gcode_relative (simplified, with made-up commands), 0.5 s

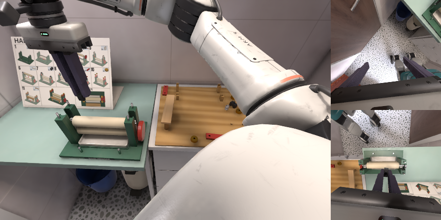R 527 -157 1097, -2 0 -100, 86 51 -1, 15. L 335 286 1177, 0 0 -100, 0 -100 0, 128. Base. Head -48 42. Camera 126 -62 1333, 50 -55 -67, -74 -67 0

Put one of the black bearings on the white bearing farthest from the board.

T1 G91 G1 X58.3 Y49.4 Z-32.9 A0.3 B-0.1 C8.0 S6.9
